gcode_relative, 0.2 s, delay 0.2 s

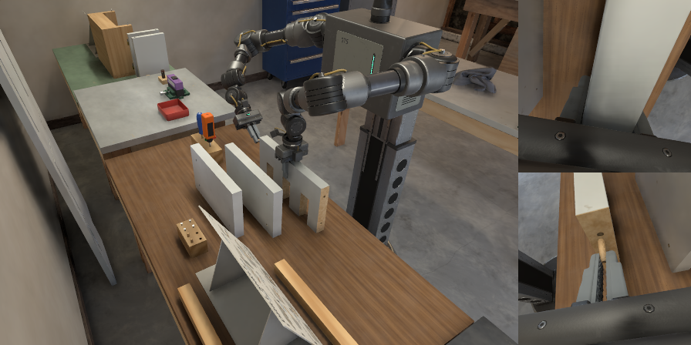R 393 -222 163, 0 82 -58, 100 -1 0, 6. L 394 11 140, 0 0 -100, -100 0 0, 35. Base. Camera 1056 888 937, -42 -69 -59, -85 52 -1

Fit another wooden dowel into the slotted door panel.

T1 G91 G1 X-0.1 Y1.3 Z0.4 A0.0 B0.0 C0.0 S0.0
T2 G91 G1 X0.0 Y0.0 Z0.0 A0.0 B0.0 C0.0 S0.4
